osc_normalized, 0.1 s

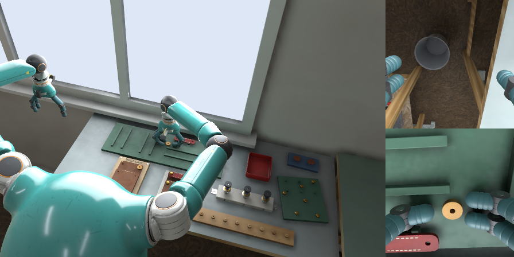R 589 -92 11, -1 0 -100, 0 100 0, 30, tips 0 -24 129, 12 23 131, -12 22 130. L 527 405 130, 0 1 -100, -1 -100 -1, 106, tips 0 62 145, 12 -61 147, -12 -61 147. Base. Camera -398 -359 1158, 69 12 -71, 23 -97 7

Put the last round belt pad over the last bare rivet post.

[0.000, 0.000, 0.000, 0.000, 0.000, 0.000, 0.70, 0.000, 0.000, 0.000, 0.000, 0.000, 0.000, 0.000, 0.000, -0.006, 0.000, 0.000, 0.000, 0.000, 0.000, 0.000, -0.68, 0.000, 0.000, 0.000, 0.000, 0.000, 0.000, 0.000, 0.000, 0.000, 0.000, 0.000, 0.000]
